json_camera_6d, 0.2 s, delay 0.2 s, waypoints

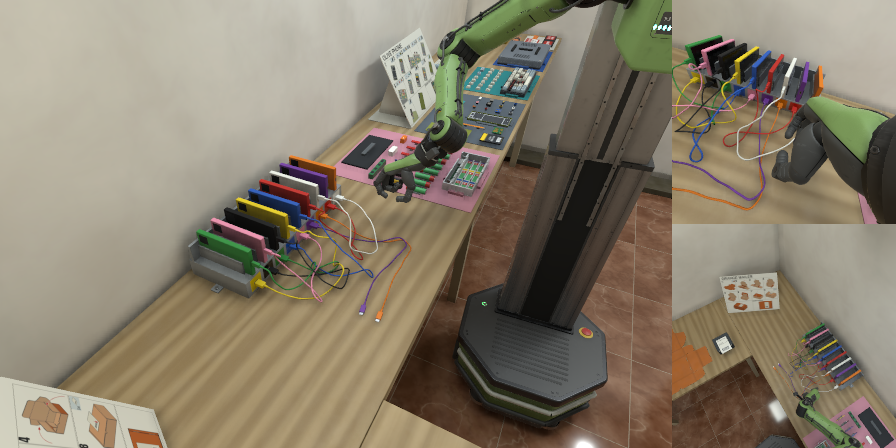R 146 -60 1132, -14 92 36, -83 -31 46, 12, tips 17 28 106, 17 66 108, 6 43 74, -10 40 66. Base. Camera 789, -2 -78 -63
{"arm": {"position": [0.146, -0.060, 1.132], "rotation": [-0.533, 0.235, -0.813, -0.835, -0.306, 0.458], "gripper": 0.012, "thumb": [0.017, 0.028, 0.106], "index": [0.017, 0.066, 0.108], "middle": [0.006, 0.043, 0.074], "ring": [-0.010, 0.040, 0.066]}, "base": [0.000, 0.000, 0.000]}

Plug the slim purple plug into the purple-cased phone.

{"arm": {"position": [0.146, -0.060, 1.132], "rotation": [-0.533, 0.237, -0.812, -0.834, -0.305, 0.459], "gripper": 0.012, "thumb": [0.017, 0.028, 0.106], "index": [0.017, 0.066, 0.108], "middle": [0.006, 0.043, 0.073], "ring": [-0.010, 0.040, 0.066]}, "base": [0.000, 0.000, 0.222]}
